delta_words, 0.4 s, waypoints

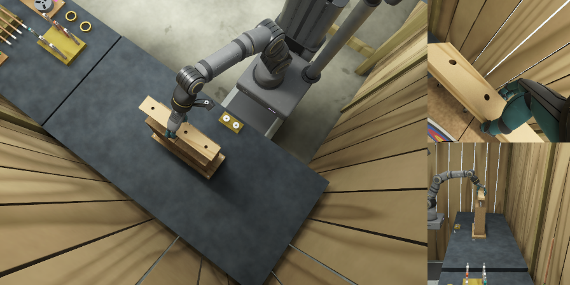R -113 919 226, 0 100 0, -60 0 -80, 48, tips 13 6 105, 18 66 105, 4 67 105. Base. Camera 1296, 0 98 19, 100 0 0

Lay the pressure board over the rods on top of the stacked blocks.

R down 33 tipleft 1 close 15t501525496i500484497m500491498 B500500500
